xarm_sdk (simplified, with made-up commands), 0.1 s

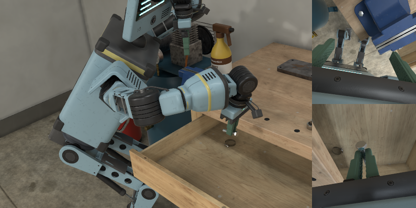R 500 -400 176, -19 16 -97, -61 -79 -1, 8. L 362 -56 358, 0 0 -100, 0 -100 0, 110. Camera 428 -1590 947, -12 87 -48, 99 8 -12
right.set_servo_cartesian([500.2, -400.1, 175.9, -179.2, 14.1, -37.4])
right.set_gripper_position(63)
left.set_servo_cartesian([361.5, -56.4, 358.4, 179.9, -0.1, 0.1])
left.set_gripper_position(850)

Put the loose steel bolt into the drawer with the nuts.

right.set_servo_cartesian([484.0, -421.3, 138.3, -179.3, 14.1, -37.4])
right.set_gripper_position(0)
left.set_servo_cartesian([361.5, -56.3, 358.5, 179.9, -0.1, 0.1])
